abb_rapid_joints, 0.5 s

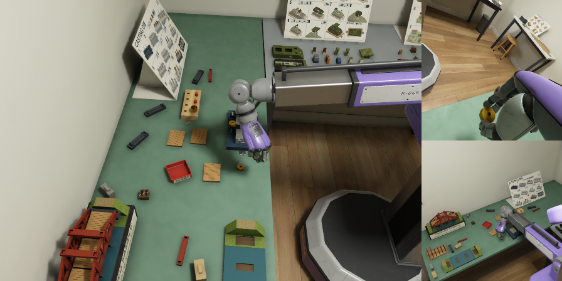R joints -1 82 191 30 -104 -125, 637 91 105, 0 0 -100, -60 80 0, 18, tips 14 28 122, 23 60 122, 6 62 123, -8 28 66, -17 31 57. Torso joints 702. Base. Camera 758 807 975, 3 -66 -75, -100 -7 2
MoveAbsJ [-0.9,81.9,191.4,30.0,-103.7,-124.9], vmax, fine, tool0;
g_MoveTo 18.3;
Set_thumb [14.0,27.7,122.0];
Set_index [23.4,60.5,122.5];
Set_middle [5.9,61.5,122.6];
Set_ring [-7.8,28.5,65.9];
Set_little [-16.8,30.5,57.4];
Set_torso [701.5];
Set_base [0.0,0.0,0.0];

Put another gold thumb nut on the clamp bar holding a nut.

MoveAbsJ [9.6,82.1,212.5,21.6,-112.5,-142.3], vmax, fine, tool0;
g_MoveTo 3.5;
Set_thumb [16.0,40.5,118.3];
Set_index [22.4,54.5,121.5];
Set_middle [5.6,55.7,120.5];
Set_ring [-7.8,28.3,63.4];
Set_little [-16.4,30.5,58.0];
Set_base [-0.1,0.0,0.0];
